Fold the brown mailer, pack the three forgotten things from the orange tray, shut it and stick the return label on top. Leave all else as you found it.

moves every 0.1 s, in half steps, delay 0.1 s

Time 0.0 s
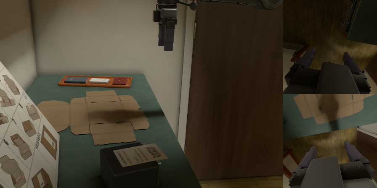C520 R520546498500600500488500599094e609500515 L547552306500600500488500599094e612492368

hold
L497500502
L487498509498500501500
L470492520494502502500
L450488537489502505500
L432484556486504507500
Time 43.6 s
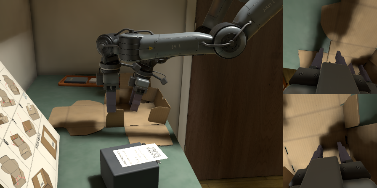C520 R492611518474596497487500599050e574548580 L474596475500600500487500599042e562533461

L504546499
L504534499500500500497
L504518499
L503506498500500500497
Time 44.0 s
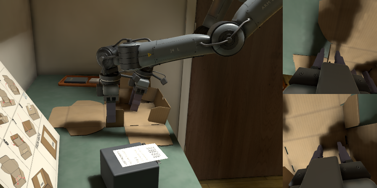C520 R492611518474596497487500599050e574548580 L474605475500600500487500599036e561531460

hold
L504502499500500500497
hold
L504502499500500500497
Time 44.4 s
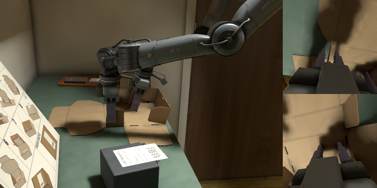C520 R492611518474596497487500599050e574548580 L474605475500600500487500599030e561531460

hold
L502502499500500500497
hold
L504500499500500500497
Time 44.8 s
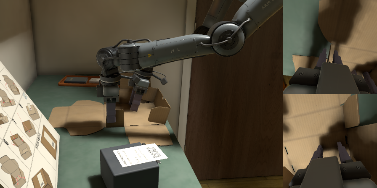C520 R492611518474596497487500599050e574548580 L474605475500600500486500599024e561531460

hold
L504502499500500500497
hold
L502502499500500500497
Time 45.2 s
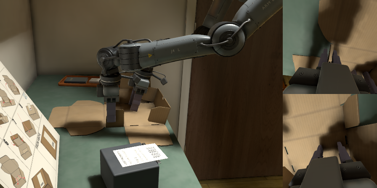C520 R492611518474596497487500599050e574548580 L474605475500600500487500599018e561531460

hold
L504500499500500500497
hold
L504502499500500500497
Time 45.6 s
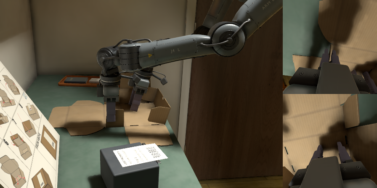C520 R492611518474596497487500599050e574548580 L474605475500600500487500599012e561532460

hold
L503502501499500498497
hold
L504500499500500500500
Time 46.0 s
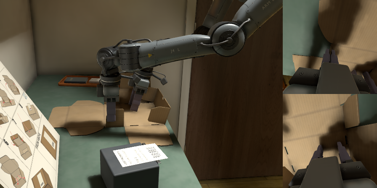C520 R492611518474596497487500599050e574548580 L474605475500600499487501599006e561531460

L513494501500500507500
L523486501499500513500
L531484503499500513500
L533484506499502513500
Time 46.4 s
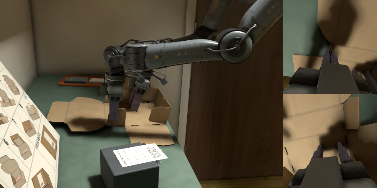C520 R493611518474596496486500599050e574548580 L477604475492600499486500599007e567536459

L536486507499502513500
L537490509499502513500
L537494509499502513500
L538496510498502511500e545518474
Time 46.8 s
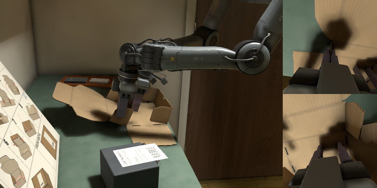C520 R493611518474597496486500599050e574548580 L483601475480598497485500599007e579544456

L539502512498504511500
L539506512499504513500
L541512511498504511500
L541518511498504511500
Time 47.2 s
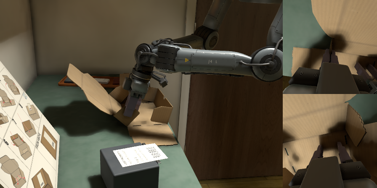C520 R493611518474597496486500599050e574548580 L489601476468595495484500599007e589547448

L539524512500504510500
L538530510500506510500
L538536510498504511500
L534538508497504509500
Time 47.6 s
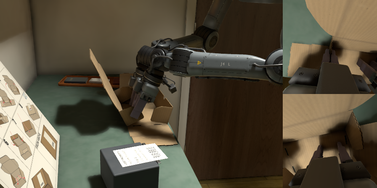C520 R493611518474597496486500599050e574548580 L494603477457590494485499599007e596547437

L524532508
hold
hold
hold
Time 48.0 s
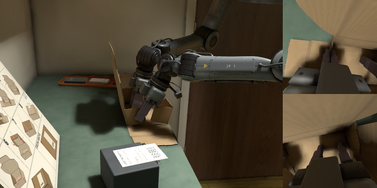C520 R493611518474597496486500599050e574548580 L497605477452588493485500599007e598545430

L507514503499500506500
L507514503497498514500
L507510500495498518500
R505518504500502500493 L506508501497498517500
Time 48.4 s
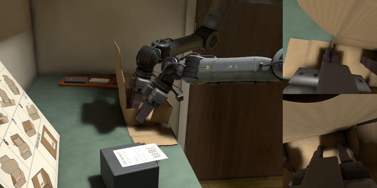C520 R493611518474597496486500599050e574548580 L498606478445583491484500599007e597544426

R505490504500500500500 L504504499500500510500
R506454501500498500490
R503416501500496500500
R501400502
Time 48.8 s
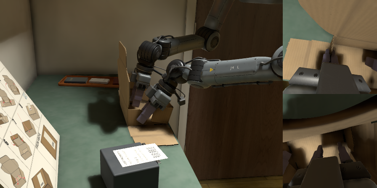C520 R494604518474597496484500599048e575549579 L499607477440580490483499599006e595541422

R502396503
R504400509500500500500
R499410530499500503500
R491426554499500506500
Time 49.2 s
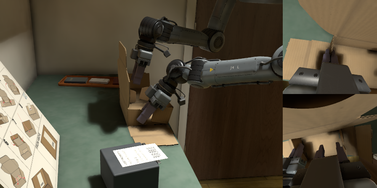C520 R494582519474596495484501599040e579549574 L499607477440580490483499599006e595541422

R484458579497500509500
R476486593495500513500
R475498602493500514500
R475500602493502514500
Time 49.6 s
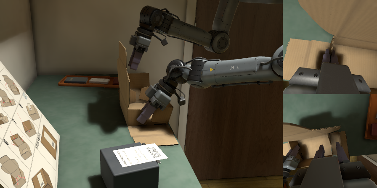C520 R490574537466594492483503599040e585551575 L499607477440580490483499599006e595541422

R474502600493502514500
R474506597493500514500
R481532578491502511500e516500477
R486564558487502509500e514500488
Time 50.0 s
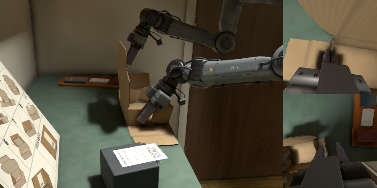C520 R484575559456589486483508598040e592552571 L499607477440580490483499599006e595541422

R493576536485502506500
R498572516488502503500
R499544503492500503500
R501514502
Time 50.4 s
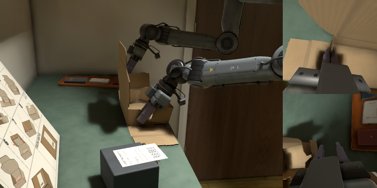C520 R483590565453586478484517597040e595552569 L499607477440580491483499599006e595541422

hold
hold
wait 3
R496500498
hold
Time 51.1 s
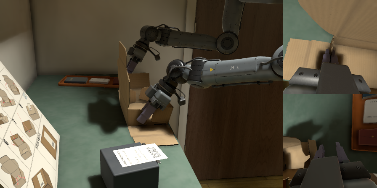C520 R483591565453585477484517597040e595552569 L499607477440580490483499599006e595541422

hold
hold
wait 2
L501502502502500492500
L501504502503500483500
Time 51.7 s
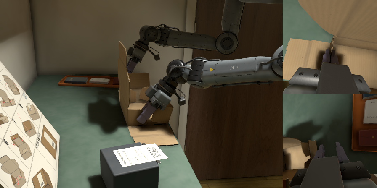C520 R482590565453585477484517597040e595552569 L499607477440580490483499599006e595541422

L504506502504500481500
L506510501503500479500
L508512502503500479500
L508514502503500476500
